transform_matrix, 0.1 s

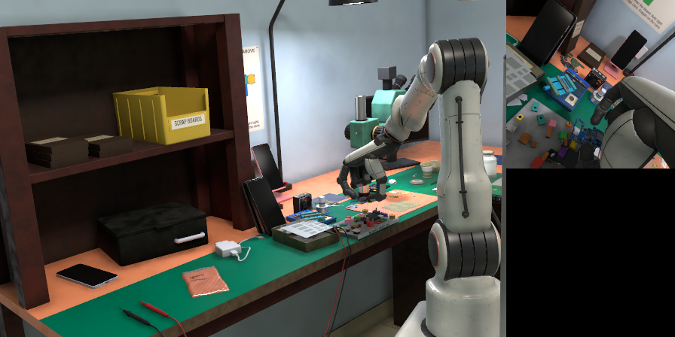R 422 -384 62, 3 0 -100, 97 -26 3, 22, tips 24 37 155, 25 96 157, 9 64 89, -14 60 80, -31 59 73. Camera -201 1183 560, 52 -83 -22, -86 -51 -8
matrix: 0.258 0.966 0.032 0.422 0.966 -0.259 0.004 -0.384 0.012 0.030 -0.999 0.062; gripper: 0.022; thumb: 0.024 0.037 0.155; index: 0.025 0.096 0.157; middle: 0.009 0.064 0.089; ring: -0.014 0.060 0.080; little: -0.031 0.059 0.073

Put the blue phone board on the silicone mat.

matrix: 0.267 0.963 0.032 0.406 0.964 -0.267 -0.008 -0.441 0.001 0.033 -0.999 0.060; gripper: 0.007; thumb: 0.025 0.046 0.152; index: 0.026 0.086 0.154; middle: 0.009 0.063 0.090; ring: -0.014 0.061 0.080; little: -0.030 0.059 0.073
